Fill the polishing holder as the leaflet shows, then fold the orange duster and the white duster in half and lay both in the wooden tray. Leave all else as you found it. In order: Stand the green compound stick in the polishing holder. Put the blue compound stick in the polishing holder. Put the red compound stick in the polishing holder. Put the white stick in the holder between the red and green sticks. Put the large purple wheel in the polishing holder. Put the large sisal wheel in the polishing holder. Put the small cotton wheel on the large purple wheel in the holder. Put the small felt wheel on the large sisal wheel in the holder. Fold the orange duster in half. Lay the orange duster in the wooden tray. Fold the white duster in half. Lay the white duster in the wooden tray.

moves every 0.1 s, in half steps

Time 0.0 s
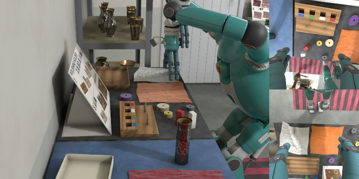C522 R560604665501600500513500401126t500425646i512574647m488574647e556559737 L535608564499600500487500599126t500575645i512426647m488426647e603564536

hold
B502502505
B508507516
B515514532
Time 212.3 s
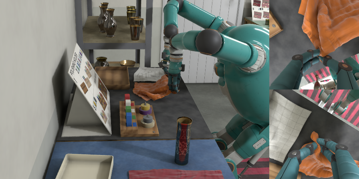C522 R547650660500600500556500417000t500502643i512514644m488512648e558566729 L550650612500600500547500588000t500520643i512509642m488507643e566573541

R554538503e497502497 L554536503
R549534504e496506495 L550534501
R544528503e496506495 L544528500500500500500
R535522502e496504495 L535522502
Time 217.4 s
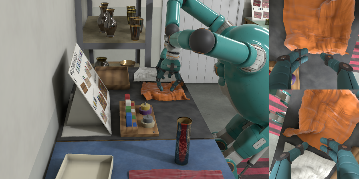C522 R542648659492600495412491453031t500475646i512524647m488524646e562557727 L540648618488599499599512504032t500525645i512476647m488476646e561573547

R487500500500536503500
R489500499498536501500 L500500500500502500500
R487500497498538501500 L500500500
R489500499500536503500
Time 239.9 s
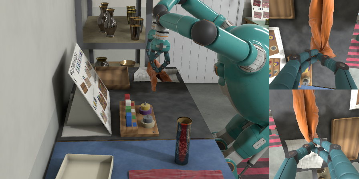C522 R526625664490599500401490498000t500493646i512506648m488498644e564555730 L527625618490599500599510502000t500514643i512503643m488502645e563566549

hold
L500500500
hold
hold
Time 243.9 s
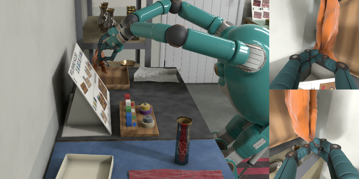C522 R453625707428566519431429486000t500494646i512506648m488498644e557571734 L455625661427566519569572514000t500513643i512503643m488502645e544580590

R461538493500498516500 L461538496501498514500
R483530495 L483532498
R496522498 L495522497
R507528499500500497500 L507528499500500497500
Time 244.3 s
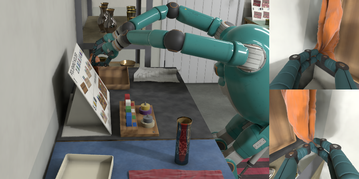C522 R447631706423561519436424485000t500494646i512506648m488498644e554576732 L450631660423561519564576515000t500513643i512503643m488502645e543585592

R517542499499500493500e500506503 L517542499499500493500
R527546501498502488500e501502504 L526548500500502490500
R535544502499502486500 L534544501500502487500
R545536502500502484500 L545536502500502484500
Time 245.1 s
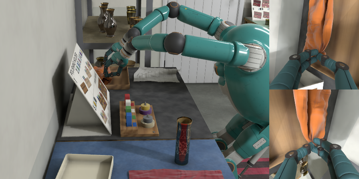C522 R465648707440577521420441487000t500494646i512506648m488498644e556576736 L467648661439577520580559513000t500513643i512503643m488502645e543587587

R545526502500502474500 L548526502500504474500
R540522501498502478500 L542522502497502477500
R535518502496502483500 L537518504496500483500
R532514502495502484500 L532514505496500485500
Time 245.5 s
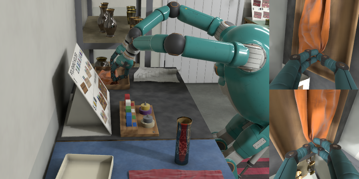C522 R474653707453586520412454489000t500494646i512506648m488498644e557576738 L477653661453586520588546511000t500513643i512503643m488502645e542587587

R525512503496500485500 L525510503496500485500
R515508503 L516506500
R506502501
hold
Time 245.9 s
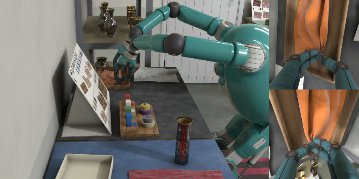C522 R478655708459589519409460490000t500494646i512506648m488498644e557576740 L481655662458589518591540510000t500513643i512503643m488502645e542588587

hold
Rt500525485
Rt500517490i500485492m500496497 Lt500487495i500505497m500508495
Rt500500497i500500497m500510501 Lt500497499i500490501m500492499
Rt500489500i500511499m500519503 Lt500505502i500480503m500481501
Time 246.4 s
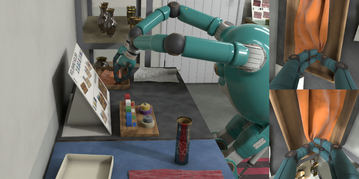C522 R478654708459589519409460490000t500493644i512507647m488502644e557576740 L481655662458589518591540510000t500512643i512499644m488498645e542588587

Rt500486501i500513500m500518503 Lt500507503i500479503m500480502
Rt500486501i500513500 Lt500508503i500485502m500484502
Rt500494500i500506500 Lt500504501i500494501m500493501
Rt500499500i500501500 Lt500501500m500498500
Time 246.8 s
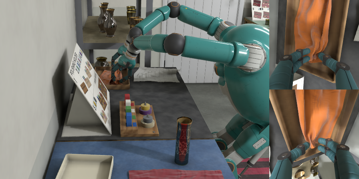C522 R478654708459589519409460490021t500480645i512519646m488517647e557576740 L481654662458589518591540510021t500519646i512482647m488481647e542588587

R501498502 L500498500
R511484501 L510484500m500501500
R520468502m500501500 L521468501m500499500
R527454501e521466514 L528456503m500499500
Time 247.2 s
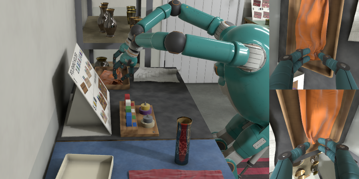C522 R481650708458589519409460490020t500480646i512518647m488518647e559574741 L483650662458589518591541510021t500519645i512482647m488481647e543585586

R531452500499500498500t500497500i500503500m500503500 L531450503499500498500t500503500i500497500m500497500
R531454500498500494500 L530452502498500494500m500498500
R528460503497500490500t500496500i500504500m500503500 L528458503497502490500t500504500i500496500m500497500
R525464503497502490500t500497500i500503500m500503500 L524468501497502490500t500503500i500497500m500497500
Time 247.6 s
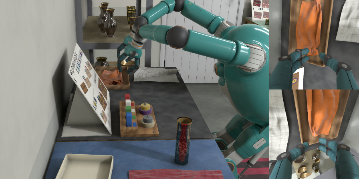C522 R487640708463591517407464491027t500477646i512521647m488521647e563568745 L490640662463591517593536509027t500523645i512478647m488479647e544579585

R522470502497502490500t500497500i500504500m500504500 L521470501495500491500t500504500i500496500m500496500
R521472501497500490500t500496500i500504500m500504500 L521472501495500491500t500504500i500496500m500496500
R520474502497500490500m500504500 L521472504497500490500m500496500
R520474502495500491500t500496500i500504500m500505500 L521474504497500490500t500504500i500496500m500496500
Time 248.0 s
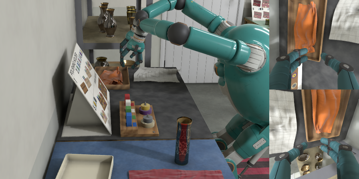C522 R492634709469594515405470492035t500473646i512525647m488526647e566566747 L495634663469594515595530508035t500527646i512474647m488474647e545576586

R520472502495500491500t500497500 L521474501497500490500i500496500m500496500
R521472501498500491500t500495500i500505500m500505500 L521472501497500490500t500505500i500495500m500496500e506480511
R521472501498500491500t500497500e510484500 L520472502497500490500m500497500
R520474502497500490500t500495500i500505500m500504500 L520474502497500493500t500505500i500496500m500496500
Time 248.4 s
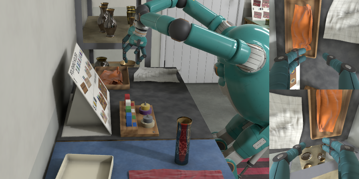C522 R497628709475596512403476492044t500469646i512530647m488531647e568563748 L499629663476596512597523507045t500532646i512470647m488470647e547572588

R515478503498500491500t500497500 L517478502497500493500t500503500
R508488501499500496500 L511486501
L503496500
hold
hold
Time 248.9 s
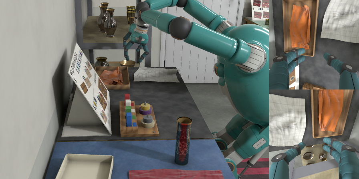C522 R499626709478597512402479493049t500466646i512533647m488532647e569562749 L501626663478597511598521507049t500534646i512468647m488468647e547571589

R519506505500512500500t500501500i500499500m500499500 L500500500
R540512509500522503500t500503500i500497500m500497500
R554516513501528504500t500507499i500495499m500494499
R560520513503532503500t500503500i500497500m500496500
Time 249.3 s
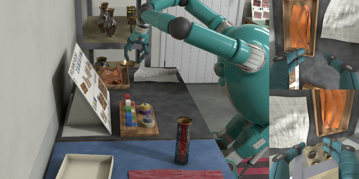C522 R506628711478597515403477506044t500469646i512531647m488530647e572561752 L501626663478597511598521507049t500534646i512468647m488468647e547571589

R563520514504534502500t500506499i500495499m500495499
R564520515504534502500t500513497i500489498m500489498
R564520515503536503500t500501500i500499500m500499500e517506525
R563520514503536503500t500508498i500494499m500493499
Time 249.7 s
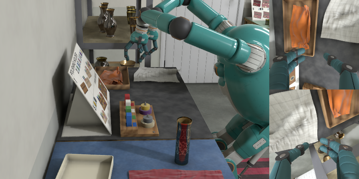C522 R520632714481595523408475530027t500478644i512523645m488522646e577561757 L501626663478597511598521507049t500534646i512468647m488468647e547571589

R563522514504534502500t500497502i500500501m500501501
R563522514504534502500t500505500i500497500m500496500
R563520514504534502500t500499502i500500501m500500501
R564520515504536502500t500505499i500497500m500496499
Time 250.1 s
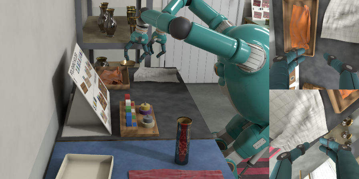C522 R534637717486594530419471551024t500480645i512522646m488521646e580562761 L501626663478597511598521507049t500534646i512468647m488468647e547571589

R561520515504534499500t500513495i500489497m500489497
R561522515504534499500t500502500i500496500m500497500e506512513
R561526515504534499500t500499501i500501501m500501501e504516515
R561528515504534499500t500503500i500497500m500497500
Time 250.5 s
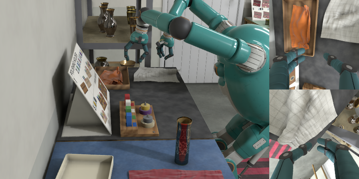C522 R547642721494593536435469569015t500484644i512517646m488516646e581564764 L501626663478597511598521507049t500534646i512468647m488468647e547571589

R560530513503534500500t500498501i500501501m500501501
R557534513503530500500t500507498i500494499m500494499
R539530510504520499500t500498502i500499501m500500501
R519526505502512499500t500504499i500497499m500497499
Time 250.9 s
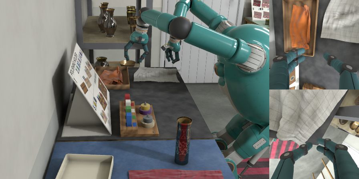C522 R559648724501592539451467580009t500488644i512514646m488513646e582567766 L501626663478597511598521507049t500534646i512468647m488468647e547571589

R506530501t500496502i500501501m500502501
R503538500
R500536500
R500530500
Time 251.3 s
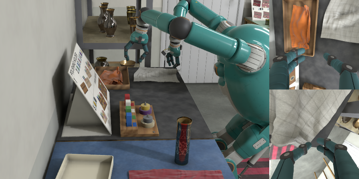C522 R560656724503592539452467581013t500484645i512515646m488515646e579570765 L501626663478597511598521507049t500534646i512468647m488468647e547571589

R499522498e490500490
R500514500e494498492
R500506500e497500497
Re499504498
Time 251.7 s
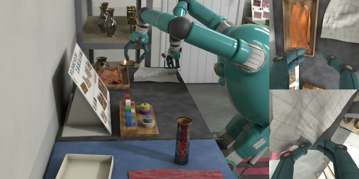C522 R560659724503592539452467581012t500485645i512515647m488515647e578570764 L501626663478597511598521507049t500534646i512468647m488468647e547571589

R498504501
Rt500498501
R497504503
R493504511t500497501
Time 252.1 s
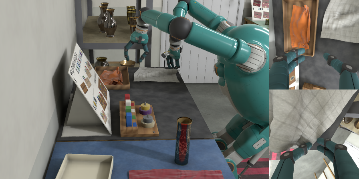C522 R560659724503592539452467581012t500485645i512515647m488515647e578570764 L501626663478597511598521507049t500534646i512468647m488468647e547571589

R489504522
R485504530t500498501
R484506534t500499501
R484506534
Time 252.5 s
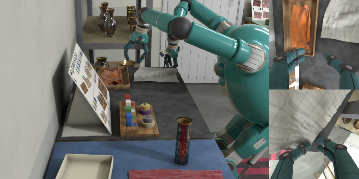C522 R557658728503592538452468582015t500482645i512515647m488515647e581571767 L501626663478597511598521507049t500534646i512468647m488468647e547571589

R484506534t500500501
R486506534t500501501
R487504531
R492492522t500502500
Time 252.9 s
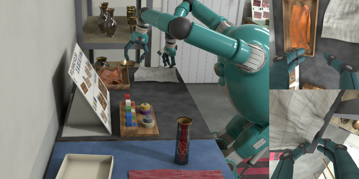C522 R554658734503592538452468582015t500482646i512515647m488515647e585572771 L501626663478597511598521507049t500534646i512468647m488468647e547571589

R496478511t500502500
R498464501
R502458499
R500462500t500500499
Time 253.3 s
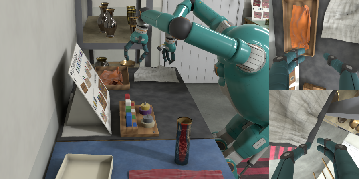C522 R554650735503592539452467582014t500484646i512515647m488515647e588571772 L501626663478597511598521507049t500534646i512468647m488468647e547571589

R500472500
R500486500
hold
hold
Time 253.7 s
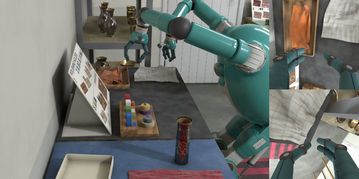C522 R554648735503592539452467581014t500484645i512515647m488515647e589570772 L501626663478597511598521507049t500534646i512468647m488468647e547571589

R493498498498488501500t500499500i500501500m500501500 L515508509499500498500t500499500i500501500m500501500
R488496494494474502500t500498500i500502500m500502500e513496507 L534518519497502497500t500497500i500503500m500503500
R488494494491468502500 L551526528495504497500t500494499i500505499m500505499
R488494494490466500500t500498500i500502500m500503500 L564532535493504495500t500497500i500504500m500503500
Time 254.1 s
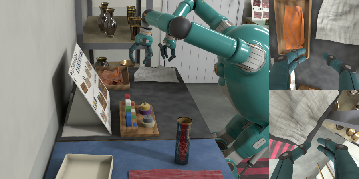C522 R552647734495594534438470573017t500482645i512517647m488516647e592570774 L510630667481598509598519505042t500530645i512471647m488471646e547571591

R485496494490466500500m500502500 L571538540492504493500t500494499i500505499m500505499
R485496494490468500500t500498500i500502500m500502500 L571540540492504493500t500487497i500510498m500510498
R487496493490468500500 L574542541492504493500t500498500i500502500m500502500
R487496493492466499500t500498500i500502500m500502500 L571542537492504493500t500491498i500508499m500507499
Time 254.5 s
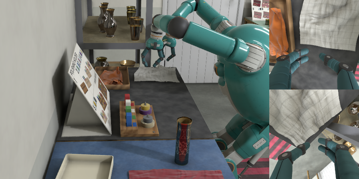C522 R549646732488596525422475557021t500480645i512519647m488518647e596572777 L526639676485599504599515501029t500523644i512477646m488477646e547572599

R485496494490466498500i500502500 L560544533493504495500t500503502i500498501m500498501e502508544
R485496494490468498500t500498500i500502500m500503500 L548542528495504497500m500499501
R485498494490468498500t500498500i500502500m500502500 L532534518497502497500t500505502i500497501
R485500494492466496500t500498500i500502500m500502500 L516524507
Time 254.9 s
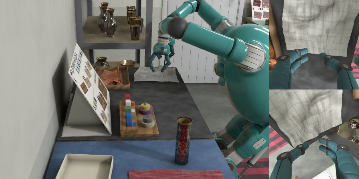C522 R545646730485598514409480538025t500478645i512521647m488521647e599573779 L535647681488599500599512498032t500525646i512476646m488476646e547575607

R485500494491466495500t500498500i500502500 L504514502499500498500
R485500494491466495500t500498500i500502500m500502500
R485504494493466495500t500498500i500502500m500502500 L500500500
R485506494493468495500i500502500m500502500
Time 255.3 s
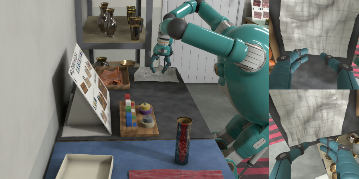C522 R542646729486599505402486514030t500476645i512523647m488523647e600575780 L535648681488599500599512498032t500525646i512476647m488476647e547576607

R488512494493472495500e495498497
R492514496496480495500
R496510498499490498500
hold
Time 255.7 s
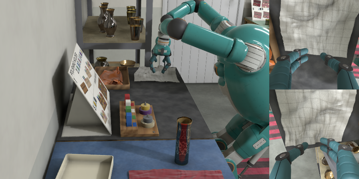C522 R540648728488599500401488502031t500475645i512524647m488524647e599574779 L535648681488599500599512498032t500525646i512476647m488476647e547576607

hold
hold
R498518501500504500500 L502520499500506500500
R498536501500508500500 L503538497500510500500
R501542502500508500500 L503542497500508500500
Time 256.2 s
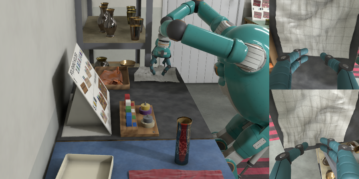C522 R540652728488599501401488506031t500475645i512524647m488524647e598575779 L535652681489599500599511494032t500525646i512476647m488476647e546578607

R501536502 L502534499
R501528502500502500500 L502528499500502500500
R500522500 L500522500
R500514500 L500514500
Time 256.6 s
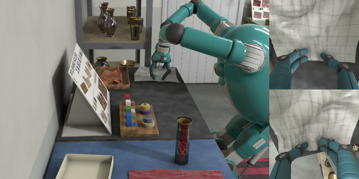C522 R540659728488599501401488508031t500475645i512524647m488524647e596577779 L536659681488599501599512492032t500525646i512476647m488476647e545581607

hold
hold
R490502500 L490502500
R481502502t500499501 L483502501
